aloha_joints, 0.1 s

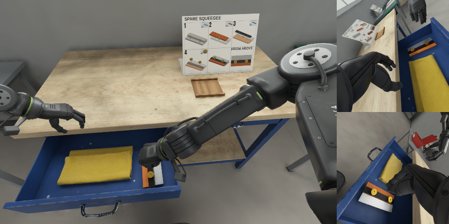R joints 98 24 -124 129 42 -33 45, 342 32 908, 9 -1 -100, 12 99 0, 0, tips 12 34 105, 20 40 105, 6 41 105, -9 35 50, -18 34 46. L joints 78 77 -85 106 111 -56 -46, 470 296 980, 0 0 -100, -42 91 0, 40, tips 13 -13 104, 20 -66 105, 5 -65 105, -9 -34 56, -18 -33 50. Torso joints 748. Base. Head -5 49. Camera 140 -8 1414, 65 -6 -76, -9 -100 0
[1.366, 1.352, -1.487, 1.852, 1.942, -0.969, -0.800, 0.50, 0.013, -0.013, 0.104, 0.020, -0.066, 0.105, 0.005, -0.065, 0.105, -0.009, -0.034, 0.056, -0.018, -0.033, 0.050, 1.719, 0.416, -2.168, 2.245, 0.727, -0.574, 0.790, 0.00, 0.012, 0.034, 0.105, 0.020, 0.040, 0.105, 0.006, 0.041, 0.105, -0.009, 0.035, 0.050, -0.018, 0.034, 0.046, 0.748, 0.000, 0.000, 0.000, -0.089, 0.851]

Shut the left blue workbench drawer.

[1.367, 1.364, -1.486, 1.866, 1.941, -0.967, -0.798, 0.50, 0.013, -0.013, 0.104, 0.020, -0.066, 0.105, 0.005, -0.065, 0.105, -0.009, -0.034, 0.056, -0.017, -0.033, 0.049, 1.715, 0.417, -2.162, 2.256, 0.717, -0.589, 0.798, 0.00, 0.012, 0.037, 0.103, 0.020, 0.040, 0.105, 0.005, 0.040, 0.104, -0.009, 0.035, 0.051, -0.018, 0.033, 0.047, 0.748, -0.033, 0.011, -0.003, -0.090, 0.851]
